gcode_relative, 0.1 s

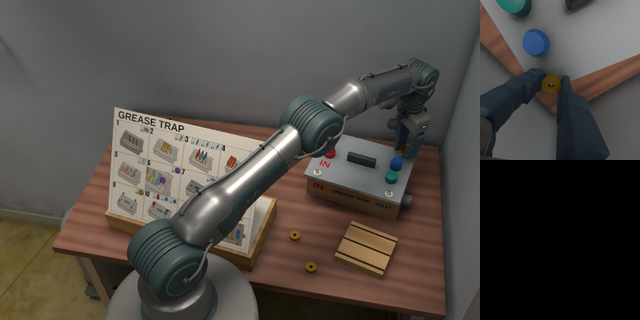R 375 -684 140, 0 0 -100, 98 20 0, 27. Base. Camera -573 -78 1197, 69 -10 -72, -20 -98 -6

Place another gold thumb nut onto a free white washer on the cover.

G91 G1 X0.4 Y0.3 Z0.0 A0.0 B0.1 C-0.1 S21.2
